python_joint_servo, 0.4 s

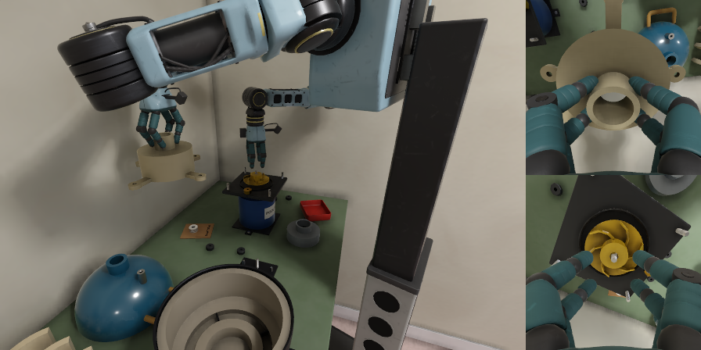R joints 43 26 -68 100 48 -94 -73, 409 -68 254, 0 0 -100, -74 68 -1, 41, tips 19 -29 131, 19 28 131, -19 28 131, -19 -28 131. L joints 61 54 -62 106 75 -98 -34, 466 245 397, 0 0 -100, -17 99 0, 30, tips 18 23 130, 19 -23 130, -19 -24 130, -19 24 130. Torso joints 930. Base. Camera -153 628 594, 55 -73 -40, -80 -60 -1
right.servo_j([0.743, 0.454, -1.194, 1.742, 0.838, -1.632, -1.281])
right.gripper.move(0.041)
right.move_thumb(0.019, -0.029, 0.131)
right.move_index(0.019, 0.028, 0.131)
right.move_middle(-0.019, 0.028, 0.131)
right.move_ring(-0.019, -0.028, 0.131)
left.servo_j([1.065, 0.947, -1.079, 1.850, 1.310, -1.713, -0.591])
left.gripper.move(0.030)
left.move_thumb(0.018, 0.023, 0.130)
left.move_index(0.019, -0.023, 0.130)
left.move_middle(-0.019, -0.024, 0.130)
left.move_ring(-0.019, 0.024, 0.130)
torso.move(0.930)
base.move(0.000, 0.000, 0.000)

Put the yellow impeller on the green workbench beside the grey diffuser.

right.servo_j([0.720, 0.451, -1.213, 1.711, 0.813, -1.589, -1.292])
right.move_index(0.019, 0.029, 0.131)
left.servo_j([1.067, 0.948, -1.078, 1.853, 1.312, -1.715, -0.589])
left.gripper.move(0.015)
left.move_thumb(0.017, -0.002, 0.120)
left.move_index(0.025, 0.017, 0.108)
left.move_middle(-0.014, 0.019, 0.102)
left.move_ring(-0.014, -0.018, 0.104)
